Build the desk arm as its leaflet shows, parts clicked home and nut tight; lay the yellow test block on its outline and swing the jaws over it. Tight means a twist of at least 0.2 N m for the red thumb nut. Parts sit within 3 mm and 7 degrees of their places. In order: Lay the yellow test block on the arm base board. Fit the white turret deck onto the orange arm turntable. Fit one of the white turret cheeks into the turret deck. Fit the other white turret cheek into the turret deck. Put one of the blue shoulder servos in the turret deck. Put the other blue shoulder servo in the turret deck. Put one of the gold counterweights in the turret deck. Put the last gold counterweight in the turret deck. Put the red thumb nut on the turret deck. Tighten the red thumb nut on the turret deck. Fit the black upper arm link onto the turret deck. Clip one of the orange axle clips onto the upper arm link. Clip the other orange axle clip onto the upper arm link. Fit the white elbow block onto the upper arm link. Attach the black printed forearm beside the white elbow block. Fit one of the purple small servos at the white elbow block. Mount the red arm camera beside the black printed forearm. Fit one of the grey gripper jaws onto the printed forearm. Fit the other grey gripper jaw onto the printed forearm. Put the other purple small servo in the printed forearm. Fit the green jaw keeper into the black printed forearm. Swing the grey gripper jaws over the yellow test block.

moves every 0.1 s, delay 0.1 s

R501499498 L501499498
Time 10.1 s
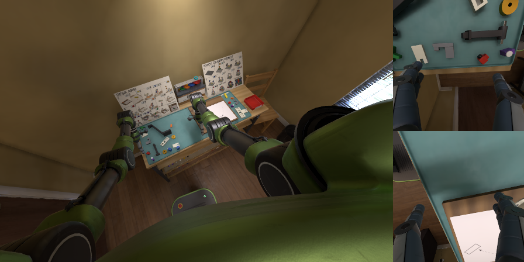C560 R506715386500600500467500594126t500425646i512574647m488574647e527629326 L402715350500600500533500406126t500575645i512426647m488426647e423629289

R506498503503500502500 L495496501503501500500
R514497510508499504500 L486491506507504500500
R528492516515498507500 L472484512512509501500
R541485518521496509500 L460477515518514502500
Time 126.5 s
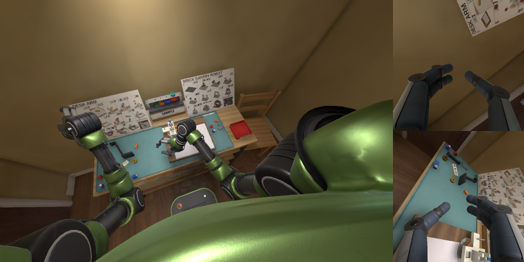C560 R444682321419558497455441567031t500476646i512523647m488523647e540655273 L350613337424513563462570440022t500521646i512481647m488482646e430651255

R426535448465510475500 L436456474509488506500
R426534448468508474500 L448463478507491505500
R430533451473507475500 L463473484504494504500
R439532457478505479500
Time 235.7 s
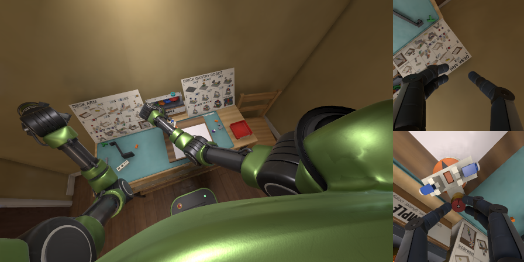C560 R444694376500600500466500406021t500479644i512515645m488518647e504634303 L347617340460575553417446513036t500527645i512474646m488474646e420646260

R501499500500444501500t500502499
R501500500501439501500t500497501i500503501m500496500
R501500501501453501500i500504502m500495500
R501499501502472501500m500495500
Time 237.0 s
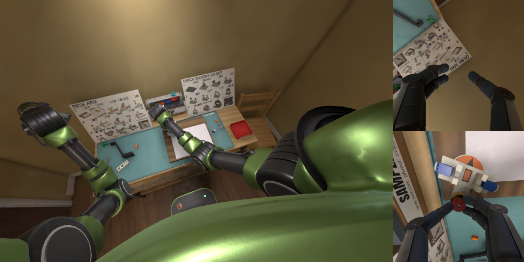C560 R443694376500600500531500405015t500482643i512515645m488513646e512641299 L347617340460575553417446513036t500527645i512474646m488474646e420646260

R502499498500521500500
R503499498500525500500t500518492i500484494m500483493
R503499498500526500500t500520491m500482492
R503499497500527500500t500521490i500483493
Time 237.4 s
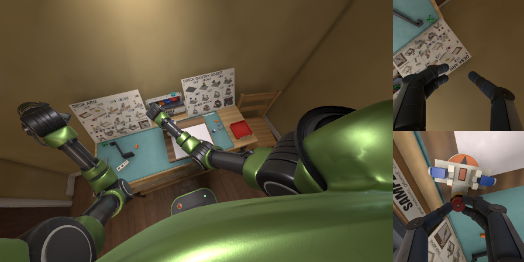C560 R444694376500600500509500400015t500481644i512514645m488512646e510639300 L347617340460575553417446513036t500527645i512474646m488474646e421646260

R503499497500527500500t500522490i500484493
R503499497500526500500
R503499497500522500500
R503499497500517500500
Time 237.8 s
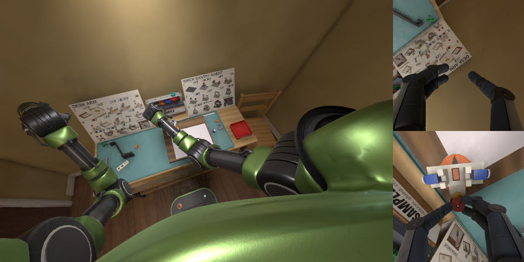C560 R444694376499600500485500401015t500481644i512513645m488512646e508637300 L347617340460575552417446513036t500527645i512474646m488474646e421646260

R503499497500513500500
R502499497500511500500i500486494
R501499497500510500500
R501499497500511499500i500488495m500480491
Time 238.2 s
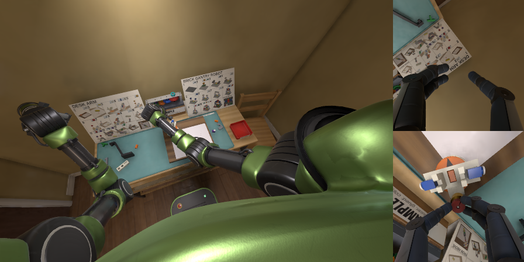C560 R444694376499600500472500404015t500481644i512512645m488513646e505636302 L347617340460575553417446513036t500527645i512474646m488474646e420647260

R501499497500515499500
R501499497500518500500
R501498498500515500500
R501498498500510500500
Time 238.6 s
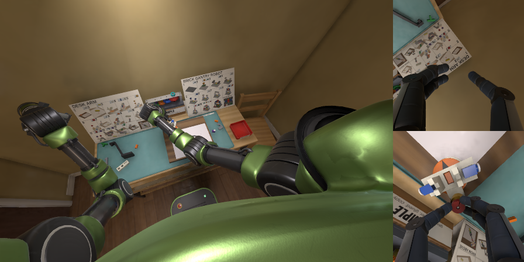C560 R444694376500600501458500409015t500481644i512510644m488514646e503634303 L347617340460575553417446513036t500527645i512474646m488474646e420646260

Ri500491496m500478490
hold
hold
R500499497
hold
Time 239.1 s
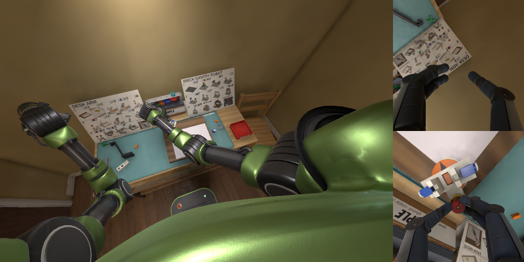C560 R444694376500600501453501412015t500481644i512510644m488514646e502633303 L347617340460575553417446513036t500527645i512474646m488474646e420646260

Rt500517493i500493497m500483493
R500499500500499500500t500506498i500498499m500494498
R500499502500497500500t500499500i500501500m500501500
Rt500498500i500502500m500502500
R501498501500497501500t500497500i500503500m500503500
R500498501i500503500m500503500
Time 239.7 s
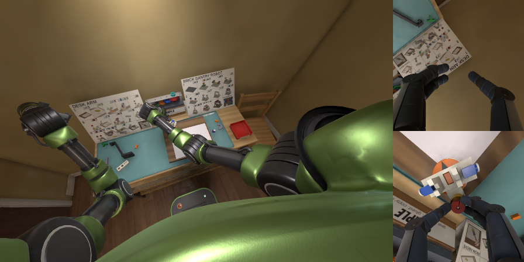C560 R444694377500600501455501411019t500478644i512512645m488517647e502633304 L347617340460575553417446513036t500527645i512474646m488474646e420647260

hold
Rt500501500m500501500
R501499500500500500500t500503500
R502499499i500500499
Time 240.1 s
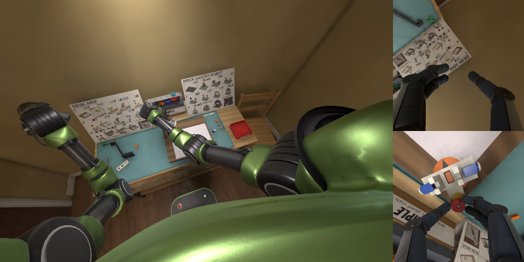C560 R444694377500600500456500410023t500478644i512516645m488519647e502633304 L347617340460575553417446513036t500527645i512474646m488474646e420646260

hold
R502498499i500499499 L502501498t500501500i500499500m500499500
R501490499t500501500 L503509495497499498500
R503482499 L504522489493498496500
R509474500501501501500i500498500 L507540481486496491500
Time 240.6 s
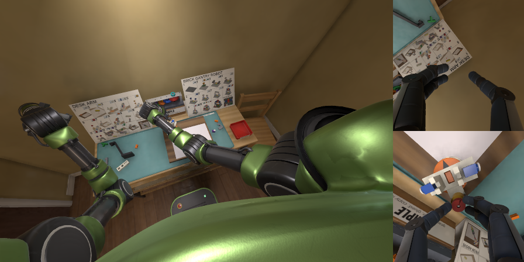C560 R444692377500600500456500410021t500480644i512515644m488519647e503633304 L347620339460577550416448514037t500528645i512473646m488473647e421647259

R520470502501503502500t500499500i500504501m500504500 L509557474480494487500
R539468506503506503500t500498501i500506502 L510569470473492483500t500496499i500503499m500503499
R557466509504509505500t500497501i500507502 L511575467468491480500t500497500i500503500m500503500
R572465512506512506500t500497501m500502500 L511578467464491479500t500496499i500503500m500503500
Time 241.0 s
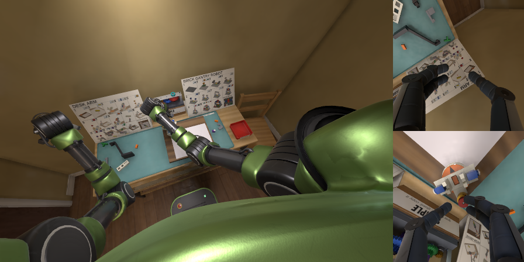C560 R451684378498600502453501412025t500479644i512519646m488522647e506636303 L349636332469590531409462518035t500526645i512474646m488474646e423648258

R580463513508513507500 L511578467462490478500t500498501
R584462513509515508500i500502500 L511579467460490478500t500498500m500502500
R585462513511516508500 L510580466459490478500t500493498i500505499m500506499
R586461513512518508500 L510580466459491479500t500498500i500501500m500501500
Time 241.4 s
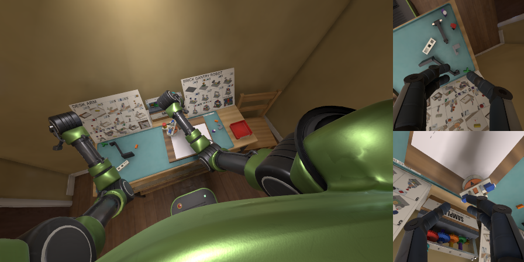C560 R474672382490599512441504420030t500476645i512522646m488523647e519644299 L352662321490599490402492517029t500523645i512477646m488477646e421647260

R586462513512518508500 L510581465460491481500t500493498i500505499m500505499
R586461513513519507500 L510580466463492483500t500500501i500500501m500501500
R586462512514520507500 L511579466467493485500t500503501m500499501
R585462512515520506500 L511571467473495488500m500498501
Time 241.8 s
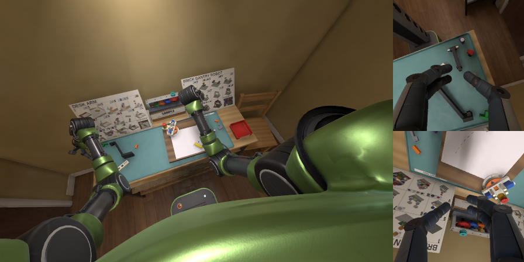C560 R503659388485595529424508435030t500476645i512523646m488523647e533650293 L355690308515583447402520504023t500520645i512479646m488480646e416642267

R584462512515520505500 L511560470480497491500
R584462512516520504500 L510546474487498495500
R584462513516520504500 L509533479
R584462513516520503500 L507520486
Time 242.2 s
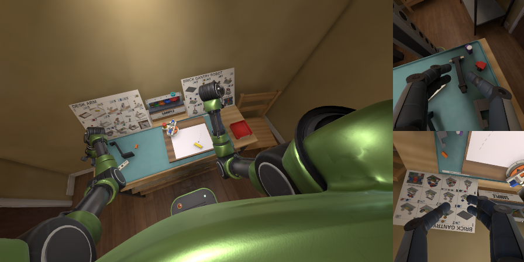C560 R528647392488587547412512454030t500476645i512523646m488523647e541651291 L358706300523571433404528496026t500522645i512479647m488479647e413639270

R584462513516520502500
R584462513515519501500 L502504496
R583462513515518500500
R583462513514517500500
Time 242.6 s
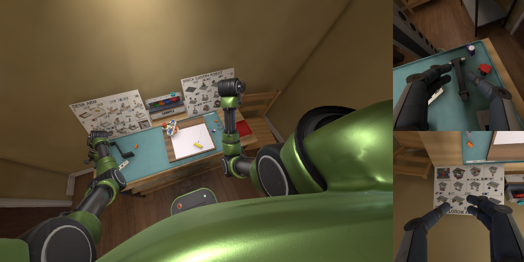C560 R554635397497578562404515475030t500476645i512523646m488523647e546651293 L359709298523570433404528496026t500522645i512479647m488479647e413640270

R582462513514517499500
R582462513513516499500
R579463512511514498500
R568469510509511498500
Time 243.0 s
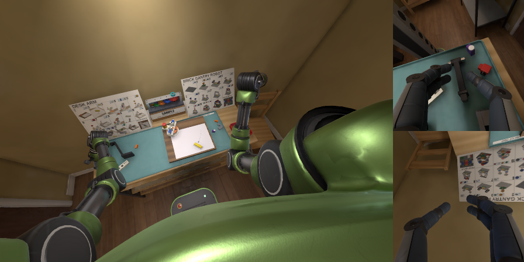C560 R576625402507570571402518492030t500476645i512523646m488523647e550650298 L359709298523570433404528496026t500522645i512479647m488479647e413640269

R552476507507508499500
R532485504504505499500
R517491501
hold
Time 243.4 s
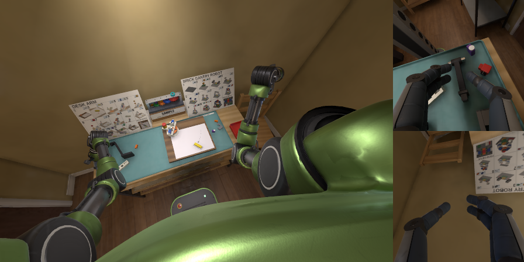C560 R592618404514565575402519501030t500476645i512523646m488523647e556647303 L359709298523570433404528496026t500522645i512479647m488479647e413640269

R502498499
hold
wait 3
R499500498
hold
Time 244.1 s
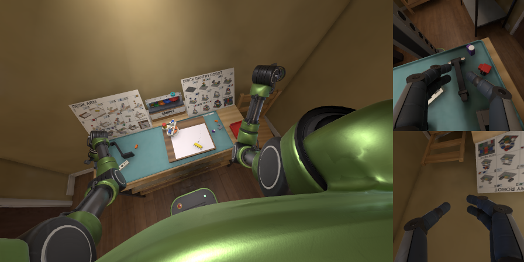C560 R593618404514565575402519502030t500476645i512523646m488523647e557647304 L359709298523570433404528496026t500522645i512479647m488479647e413640269

hold
hold
hold
L502503496
L503508493501500500500t500496499i500504499m500503499
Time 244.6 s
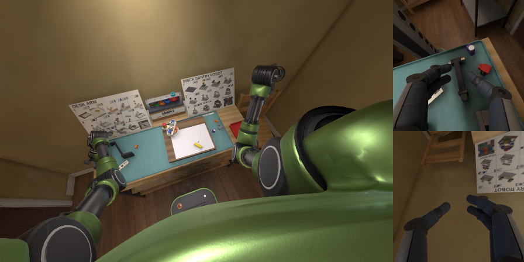C560 R593618404515565575402519502030t500476645i512523646m488523647e556647304 L359709298523570433404528496026t500522645i512479647m488479647e413640269

L504513490t500498500i500502500m500502500
L505516488t500495499i500504499m500504499
L505516488t500501500i500499500m500499500
L505514489i500499500m500499500
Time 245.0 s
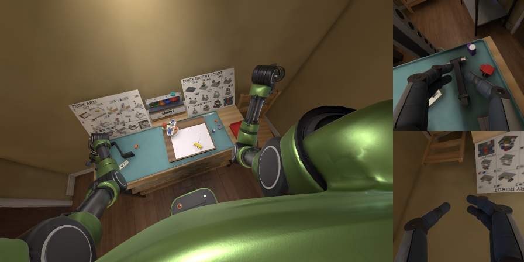C560 R593618404514565575402519502030t500476645i512523646m488523647e556647304 L360713295523571433404528496020t500519645i512482646m488482646e414642267

L503509493t500502501m500499501
hold
hold
hold
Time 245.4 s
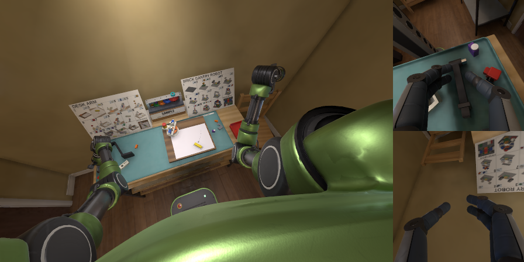C560 R593618404514565575402519502030t500476645i512523646m488523647e556647304 L361716293523571433404528496023t500521645i512481646m488480647e415642266

Lt500495500i500504501m500506500
hold
Lt500495500i500505500m500506500
Lt500495500i500506500m500506500
Lt500495500i500506500
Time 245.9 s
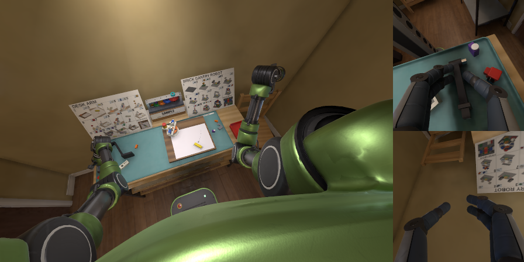C560 R593618404514565575402519502030t500476645i512523646m488523647e556647304 L361716293523571433404528496013t500516645i512485647m488486647e415642266

Lt500498499i500502499m500503499
Lt500493496i500506497m500506497
Lt500487494i500510495m500510495
Lt500485493i500511495m500512495
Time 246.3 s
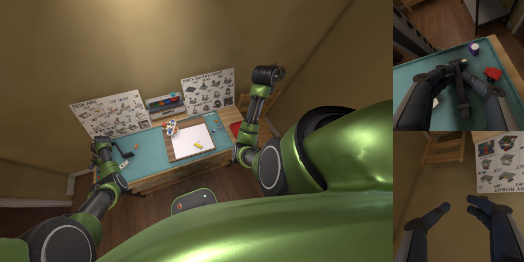C560 R593618404514565575402519502030t500476645i512523646m488523647e556647304 L361716293523571433404528496008t500514645i512487647m488488647e415642266

Li500512495m500512495
L500500498i500508497m500514494
Lt500488495i500506498
hold
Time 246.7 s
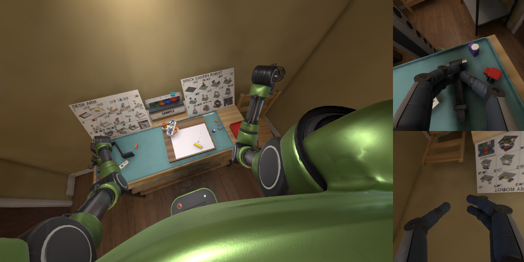C560 R593618404514565575402519502030t500476645i512523646m488523647e556647304 L361716293523571433404528496004t500511644i512492644m488488647e414642266

hold
R493509498499500501500 L500491499
R485522497496500503500 L501482499502500501500
R473541496491499506500 L504472502507496504500i500504499m500515493
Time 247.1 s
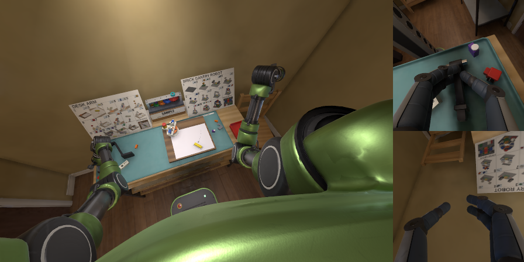C560 R592619404514565574402519502030t500476645i512523646m488523647e556647303 L361715293523571433404528496003t500511644i512493644m488488647e415643265

R464556495487498508500t500498500i500501500m500501500 L508466504515492507500i500501500m500516493
R457567495482498510500 L514459508524486511500
R454573494479499510500t500497500i500503500m500503500 L520454511532481513500
R453575494476500510500 L524452513539475513500
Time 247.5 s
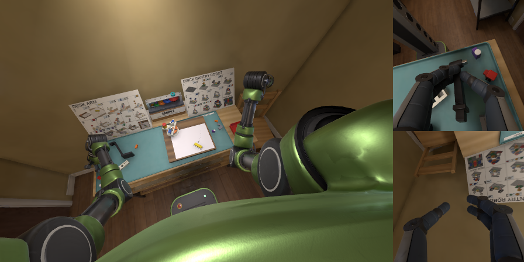C560 R583633403509574567401512499032t500475645i512524646m488524647e553649299 L363707295523580445403522493002t500511644i512494644m488488647e420647259

R452577494474500510500t500497500i500503500m500503500 L526452514543471512500
R451576495473501508500 L527456516545468509500
R451576495473501507500t500497500i500503500m500503500 L528461517545467506500
R450576495473502504500i500502500m500502500 L530467519544465502500
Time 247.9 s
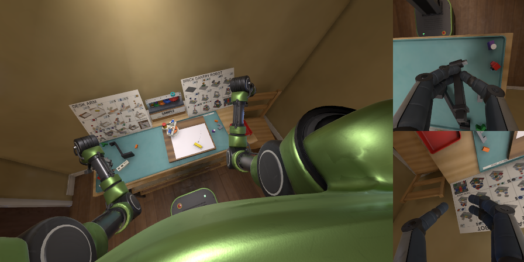C560 R566660402500591542400501498039t500471645i512527646m488527647e548648301 L371691302518598497406517471002t500510644i512494644m488488647e432654242

R451576495474502502500 L531473520544464499500m500517492
R451576495476502500500 L532479521543463495500
R452575495478502499500 L533484522542462492500
R459569494482502499500 L534489523540461488500i500500501
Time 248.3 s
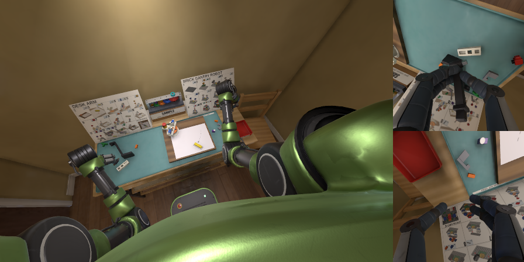C560 R552682400498598519400498500042t500470645i512529646m488529647e545646306 L379684308511590541419532451002t500510644i512494644m488488647e441656232

R468560495486501498500 L534492523539461485500
R480549496 L534495524537460482500
R490538497 L534497524535460479500
R496525498 L534498524533459476500
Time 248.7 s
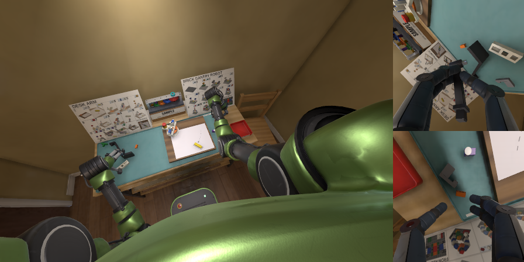C560 R541703398500600501400500502042t500470645i512529646m488529647e539641314 L391680318494561579453568444002t500510644i512494645m488488647e453655215

L534499524531460473500
L534499525528460470500
L534500525525460467500
L534499526522460465500
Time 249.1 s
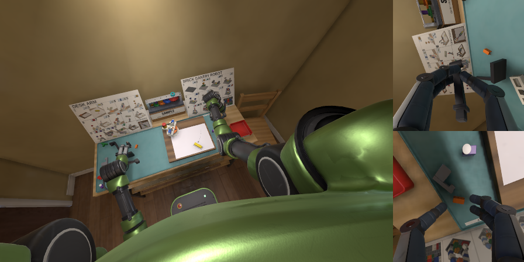C560 R540708399500600500400500501042t500470645i512529646m488529647e539641314 L400679327471538588498591459002t500510644i512494645m488488647e453653207

L534499527519461463500m500518491
L534497527516462461500
L534497528513462459500
L534496528509463458500
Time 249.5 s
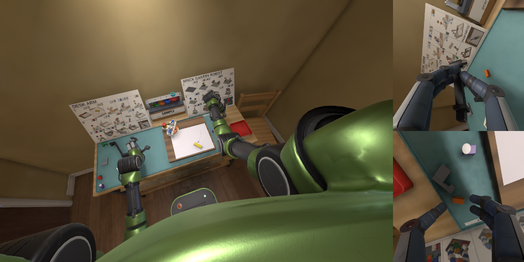C560 R540708399500600501400500501042t500470645i512529646m488529647e539641314 L409679334451536580540590484002t500510644i512494645m488488647e449654209

L534495529506464457500
L534495529502465456500
L534495530499465455500
L534494530495466454500
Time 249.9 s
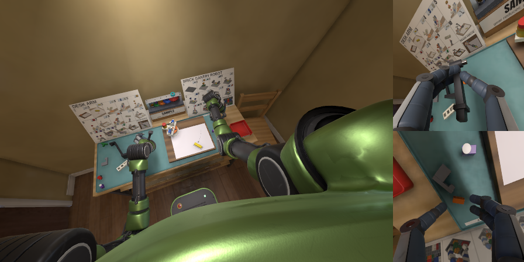C560 R540708398500600501400500501042t500470645i512529646m488529647e539641314 L420678344444557559579559518002t500510644i512494645m488488646e444656226

L534494531492467454500
L534493532488468454500
L535493534484469454500
L535494535481470455500
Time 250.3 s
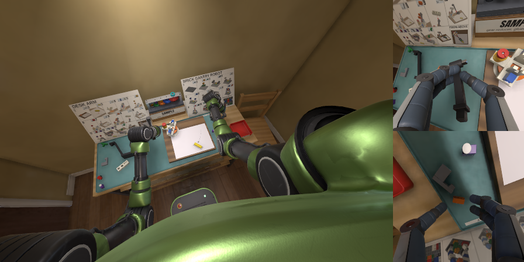C560 R540708398500600501400500501042t500470645i512529646m488529647e539641314 L431677353462585535587520545002t500510644i512494645m488488646e443654247

L537494537478472456500t500490496i500505497
L539495539474473457500
L541496541472475459500
L540499540472478463500
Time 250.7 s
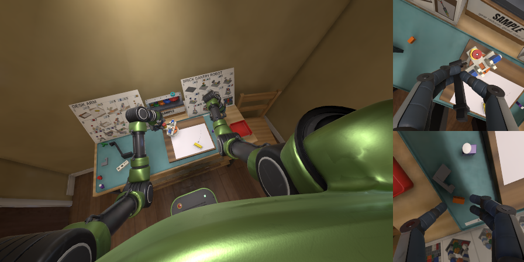C560 R540708398500600501400500501042t500470645i512529646m488529647e539641314 L443677364500600506573496568001t500511644i512497643m488488646e439646269

L537503536475482469500t500489495i500499500m500518491
L527512524482488479500
L516518513489493488500
L507517504t500490496i500501500
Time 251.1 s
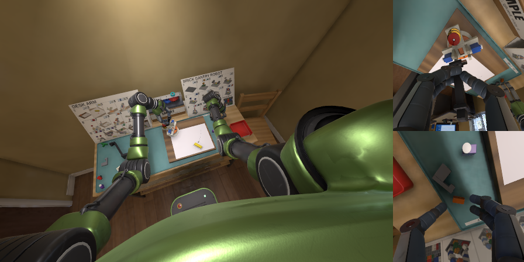C560 R540708398500600501400500501042t500470645i512529646m488529647e539641313 L455678374531593483558496582001t500510644i512497642m488488646e437636284

L502511500499498498500
Lt500492497i500500501m500516492
Lt500494498i500498501m500514494
hold
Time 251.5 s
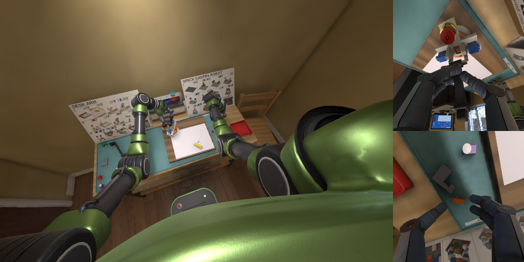C560 R540708398500600501400500501042t500470645i512529646m488529647e539641313 L456682375535592481555496583001t500511644i512497643m488488646e437636285

Lt500496499i500496501m500511495
Lt500498499i500496501m500509496
Lt500497499
hold
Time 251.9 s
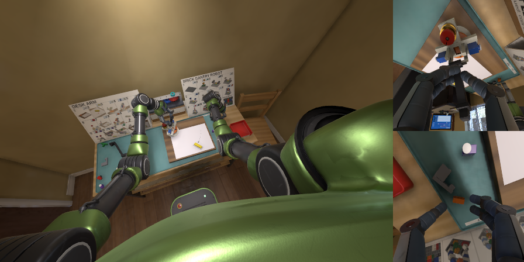C560 R540708398500600501400500501042t500470645i512529646m488529647e539641313 L456682375535592482555496583004t500513645i512493644m488489646e437636284

L499498498m500508497
hold
hold
hold
hold
